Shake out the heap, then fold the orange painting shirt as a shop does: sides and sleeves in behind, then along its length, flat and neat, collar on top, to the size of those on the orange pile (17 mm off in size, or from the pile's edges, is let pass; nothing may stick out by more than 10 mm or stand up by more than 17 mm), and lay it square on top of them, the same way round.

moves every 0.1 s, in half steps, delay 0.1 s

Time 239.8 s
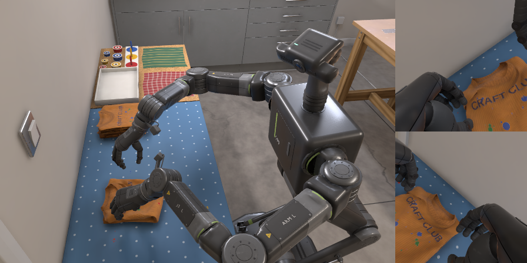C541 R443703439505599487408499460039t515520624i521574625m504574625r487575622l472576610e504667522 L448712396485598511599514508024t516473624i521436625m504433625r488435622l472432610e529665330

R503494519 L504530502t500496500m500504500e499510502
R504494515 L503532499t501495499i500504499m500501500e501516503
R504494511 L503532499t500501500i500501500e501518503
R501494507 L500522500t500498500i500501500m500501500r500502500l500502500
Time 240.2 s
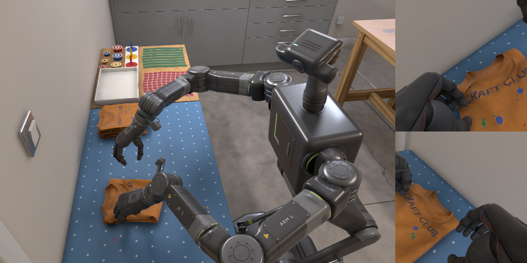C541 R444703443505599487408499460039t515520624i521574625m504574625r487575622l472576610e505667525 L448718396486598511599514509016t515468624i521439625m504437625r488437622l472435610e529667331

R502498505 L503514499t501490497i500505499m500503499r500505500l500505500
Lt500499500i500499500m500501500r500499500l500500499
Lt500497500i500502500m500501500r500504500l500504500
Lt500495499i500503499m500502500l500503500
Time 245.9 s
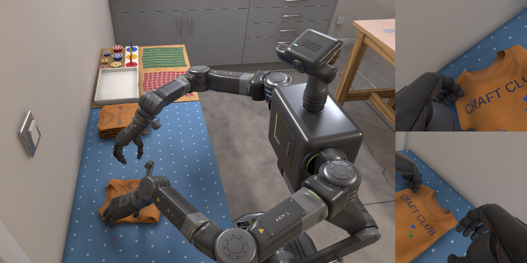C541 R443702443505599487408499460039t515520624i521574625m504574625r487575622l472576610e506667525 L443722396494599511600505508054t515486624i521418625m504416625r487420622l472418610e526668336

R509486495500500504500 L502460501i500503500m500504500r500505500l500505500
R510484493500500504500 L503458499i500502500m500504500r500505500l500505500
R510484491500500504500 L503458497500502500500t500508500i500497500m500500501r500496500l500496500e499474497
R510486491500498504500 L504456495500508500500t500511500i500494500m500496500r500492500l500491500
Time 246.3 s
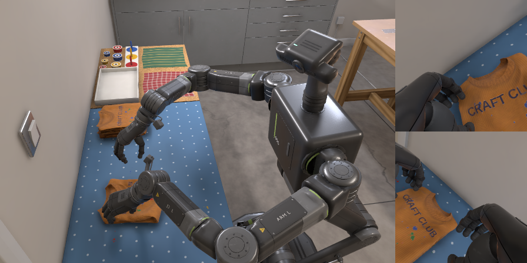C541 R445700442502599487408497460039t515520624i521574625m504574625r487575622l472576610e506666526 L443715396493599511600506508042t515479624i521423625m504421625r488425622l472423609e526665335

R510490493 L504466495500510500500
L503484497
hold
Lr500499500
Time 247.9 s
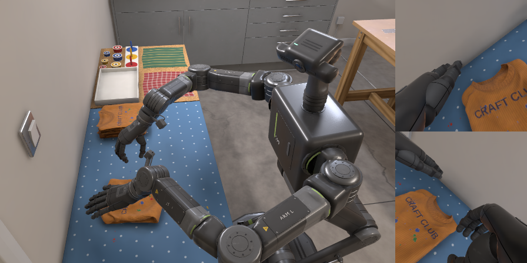C541 R446698441501599487409495459040t516520624i522575625m504574625r487575622l472576610e506666526 L443709395494599511600506503030t556396574i527357597m504347602r482356598l460377585e527661333

Rt550553473i504555481m500560491r497545494l494518496
Rt530565458i505551474m501563482r496560481l490536485
Rt499558457i503530481m501544480r497551476l491533483
Ri501510492m500518487r499523485l494527481
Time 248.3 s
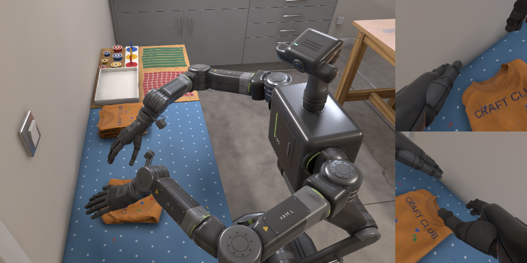C541 R446698441501599487409495459043t573578593i526634606m504638616r484627613l465603602e506666526 L443709395494599511600506503030t556396574i527357597m504346602r482355598l460377585e527661333

Rt487516488i501506494m500508492r499510491l497512489
Rt494506497m500508492r499505495l498507493
R506500496500502504500t497503499 L504498500500504504500
R512508488499504513500t497501500r500501498l500502498 L513500501499510513500
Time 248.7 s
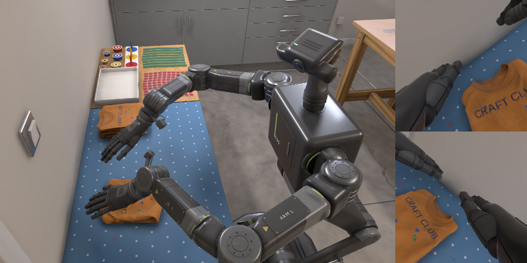C541 R446698441501599487409495459028t558603574i527642599m504650605r482644599l460621587e506666526 L443709395494599511600506503030t556396574i527357597m504346602r482355598l460377585e527661333

R520518480497506521500 L521502503499516522500
R524526476497506527500 L526504505499520526500
R525532474498508530500 L529510504499522528500
R526536472498508530500 L529516504499524528500
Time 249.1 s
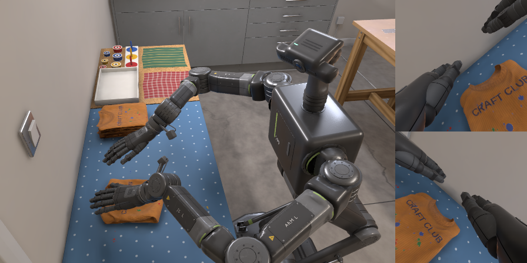C541 R449703437484598486409480463029t555604574i527643597m504653602r482645597l460623585e507670527 L447710396480597512597522491030t556396575i527357597m504346602r482355598l460377585e531664328

R526540472496508529500 L526522505499524528500
R525542474497508527500 L524526504499522528500
R521544477498508525500 L523530504500520524500
R518548480497506521500e510546483 L520532505500516520500
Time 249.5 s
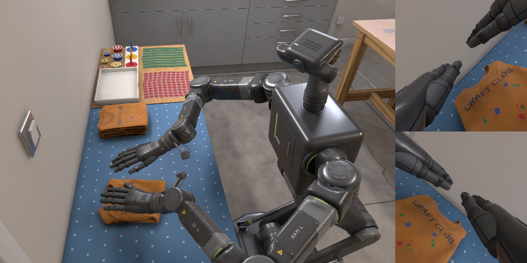C541 R453711431464592485413461470029t555604574i527643597m504653602r482645597l460623585e509680524 L451715397462591515588540474030t556396575i527357597m504346602r482355598l460377585e538672321

R513550486497504516500e511540485 L514534502500512515500
R509550491500502511500e512534488 L510536502500508511500
R506550496499502506500e513530490 L506538501499504506500
R503550499 L504544502
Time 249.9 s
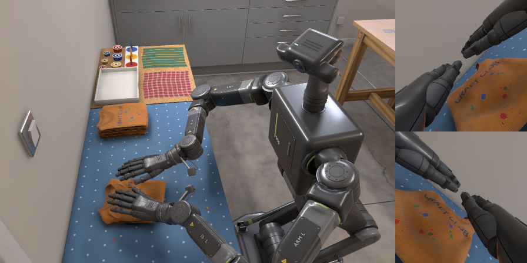C541 R455722428454587485417451473029t555604574i527643597m504653602r482645597l460623585e511689521 L454722398455587518581549467030t556396575i527357597m504346602r482355598l460377585e544680320

R502548501 L502548501
R502544501 L502544501e504526511
R502540501 L502540501e502522510
R502534501 L502534501
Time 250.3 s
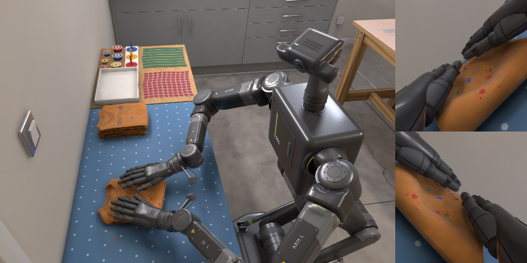C541 R455732428453587485417451473029t555604574i527643597m504653602r482645597l460623585e514695520 L454732398454587518581549467030t556396575i527357597m504346602r482355598l460377585e546686321

R502524501 L502526501
R502510501 L502512501
hold
hold
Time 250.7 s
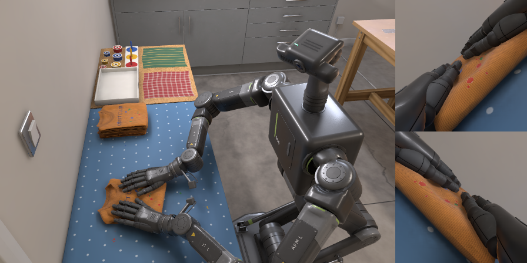C541 R455737428453587485417451473029t555604574i527643597m504653602r482645597l460623585e515697519 L454737398454587518581549467030t556396575i527356597m504346602r482355598l460377585e546690323

hold
hold
R499498502
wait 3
R502498501
R502502501 L500500500
R502504501 L500504500
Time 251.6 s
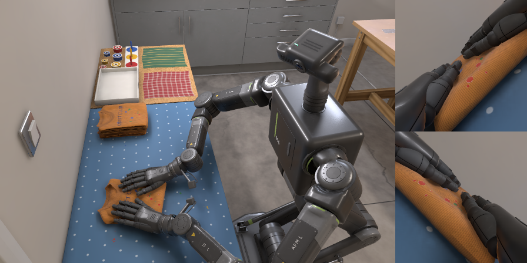C541 R455737428453587485417451473029t555604574i527643597m504653602r482645597l460623585e515697520 L454737398454587518581549467030t556396575i527356597m504346602r482355598l460377585e546690323

R502506501 L502506501
R502506501 L502506501
R502506501t500500501 L501504503
R502506501 L501504503
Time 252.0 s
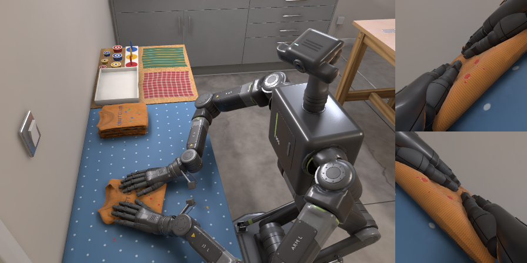C541 R455738428453587485417451473030t555604574i527643597m504653602r482645597l460623585e516698519 L454738398454587518581549467030t556396574i527356597m504346602r482355598l460377585e547691323

L500504500
R500502500
R500502500 L502502501
R502504501t501500500i499500500 L502504501i500501500
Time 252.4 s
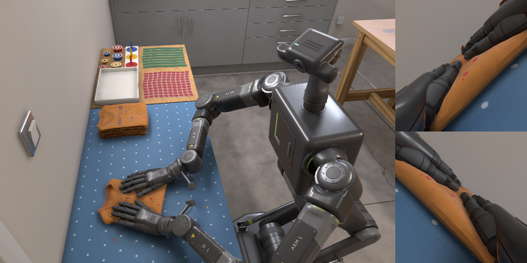C541 R455739428453587485417451473030t556604575i527644597m504653602r482645597l460623585e516698519 L453739398454587518581549467030t556396574i527356597m504346602r482355598l460377585e546692324

hold
R500504500t502499500 L500504500
Rt498501500i500499501
R501504503 L502504501502500501500
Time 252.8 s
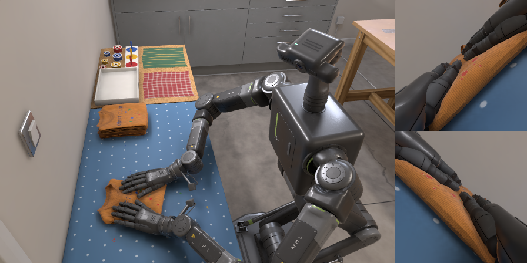C541 R455740428453587485417451473030t557603574i527644596m504653602r482645597l460623585e516699519 L453739398454587518581549467030t556396574i527357596m504346602r482355598l460377585e547692324

Rt499500500
Rt501499500 Li500500501
R500502500502500501500t501499501i499499501
Rt500500501i499498501
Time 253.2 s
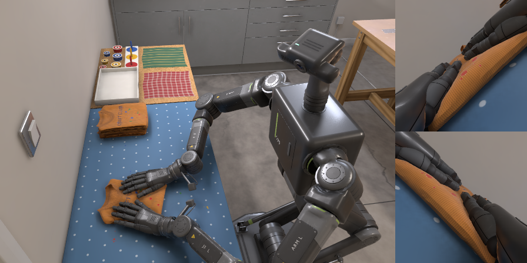C541 R455740428453587484417451473030t555604574i527644596m504653602r482645597l460623585e516699519 L453740398454587519581550468030t556396574i527356596m504346602r482355598l460377585e547692324

Rt500500501 Li500501502
Ri500499501
Rt499500500i500499502
hold
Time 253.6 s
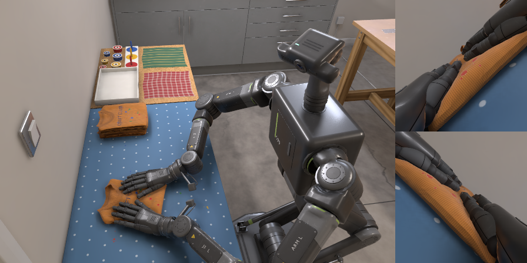C541 R455740428453587485417450473030t556604575i526643596m504653602r482645597l460623585e516699519 L453740398454587519581550468030t555396574i527356597m504346602r482355598l460377585e547692324

hold
Li500501500
Li500501499
Rt501500500i501499501 Li500500499
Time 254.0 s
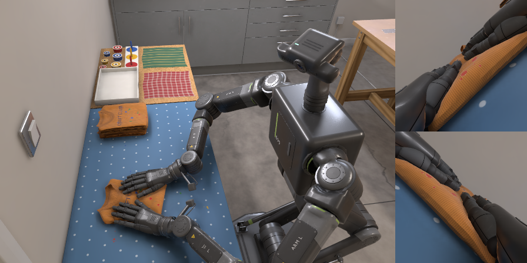C541 R455740428453587485417450473029t555604574i526643597m504653602r482645597l460623585e516699519 L453740398454587519581550468029t555396574i527357598m504346602r482355598l460377585e547692324

Ri501500501 Li500501499
L501504498498500499500i500501498
hold
Rt501499501i500499501 Li500498494
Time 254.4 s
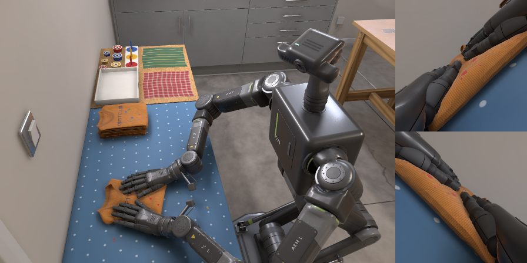C541 R455740428453587485417450473030t556604574i527644597m504653602r482645597l460623585e516699519 L453740398454587519581550468029t556396574i527358599m504346602r482355598l460377585e547692324

Ri500499500
Ri500500499 Li500497496
Rt499500500i500499500 Li500497498
R502504501t499500500i500499499
Rt499500500i500500499 Li500499501
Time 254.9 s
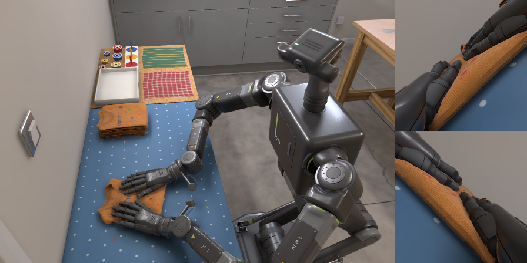C541 R455740428453587485417450473029t556603575i527642599m504653602r482645597l460623585e516699519 L453740398455587519581549467031t556396574i527355592m504346602r482355598l460377585e547692324

Ri500500498 Li500502504
R502504501i500503493 Li500503505
Ri500501495 Lt500500499
Ri500504492
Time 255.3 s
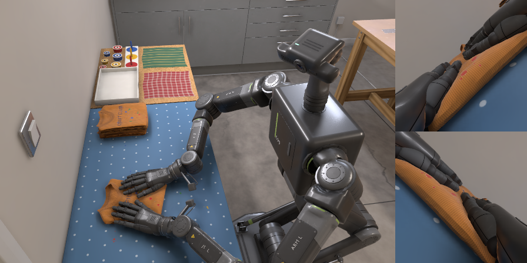C541 R455740428453587485417450473029t555604574i527642599m504653602r482645597l460623585e516699519 L453740398455587519581549467031t556396574i527355595m504346602r482355598l460377585e547692324

Ri500503495 Li500501501
Ri500502499 Lt500501500i500501501
Ri500498504 Lt500501501
R502502501500498500500t501500500i500497505 L504502502
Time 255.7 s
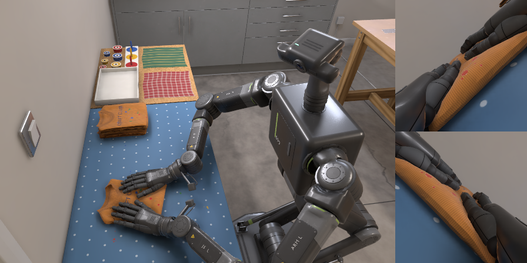C541 R455740428453587485417451473031t555604574i527646592m504654602r482645597l460623585e516699519 L453740398455587519581549467030t555396573i527356597m504346602r482355598l460377585e547692324

R505502502 L507502503499498502500t499500501
R508502506502496501500i500499502 L514504504499496502500
R511502509502494501500 L519504506500494500500i500501501
R513502510500492500500 L521502507500492500500t501500501
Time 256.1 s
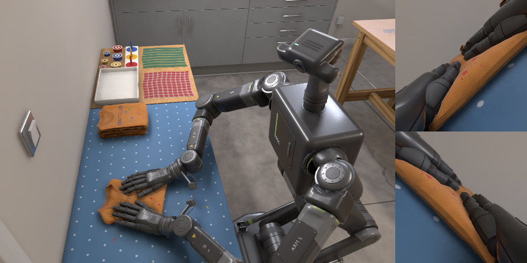C541 R456740429454587484418451472030t556604574i527643596m504654602r482645597l460623585e517698520 L454740398454587519581550469030t553396574i527356597m504346602r482355598l460377585e547693324

R513502510500492500500 L524502511499492502500
R515502511499492502500 L524502511499492502500t502501501
R515502511499490502500t499500501 L524502511499490502500t502501500
R515502511500490500500 L526502511497490501500
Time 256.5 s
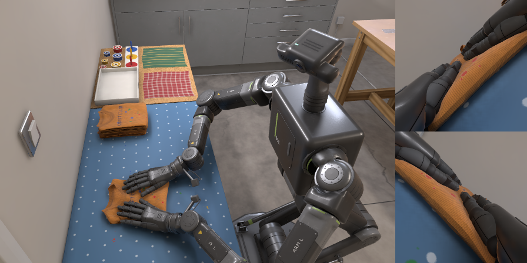C541 R458740430454587482419451467030t556604574i527643596m504654602r482645597l460623585e518697524 L458740400453587516583549473029t554396575i527357597m504346602r482355598l460377585e550696325

R515502511500490500500 L526504510498492499500
R515502511500490500500t501499500i499500501 L525502509500492500500
R513502510500490500500 L522502510499492502500
R512502508500492500500t500499500 L520502509499492502500
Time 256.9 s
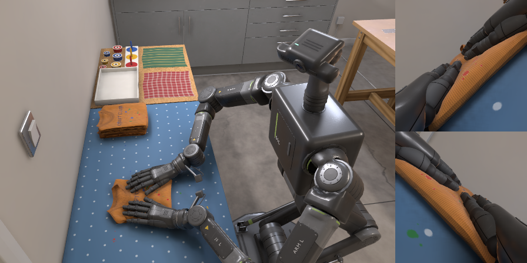C541 R461740432456587478422451462030t556604575i527644596m504654602r482645597l460623585e519696528 L463740402453587513584549479030t555396574i527357597m504346602r482355598l460377585e551699326

R512502508501494503500t500500501 L520502509500492500500i500501500
R510502507501494503500i500499501 L517502506e502506505
R507502503500496500500 L511502505e499502502
L504502502499498502500i500499500e499500502
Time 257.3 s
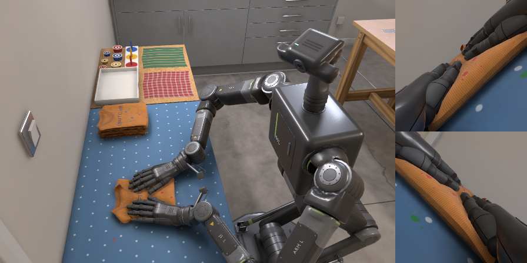C541 R463740433457587477424451458030t556604575i526644597m504654602r482645597l460623585e521695531 L466740403452587511585549483030t556396574i527357597m504346602r482355598l460377585e552702327

Ri501500500 Li500500501e501502503
Rt501500500 L503502499i500500501
hold
Ri500499500
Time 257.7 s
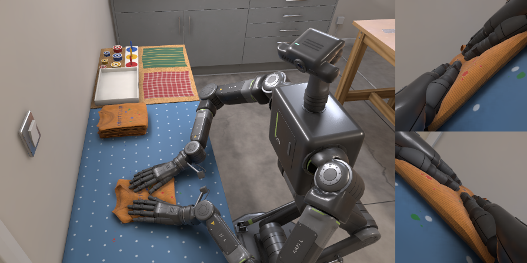C541 R463740434457587476424451458030t556604575i527644597m504654602r482645597l460623585e521694531 L467740404452587510585550484030t556396574i527356597m504346602r482355598l460377585e552702327

hold
B499500500
B498500500
Rt499500500 B496500500
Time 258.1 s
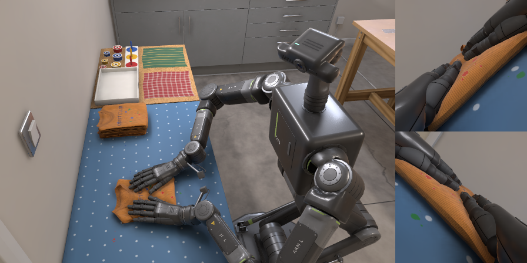C541 R463740434457587476424451458030t556604574i527643596m504654602r482645597l460623585e521694531 L467740404452587510585549484030t556396574i527356597m504346602r482355598l460377585e552702327

R504502502 B495500500
Lt501500500i500501500 B494500500
B493500500
B493500500
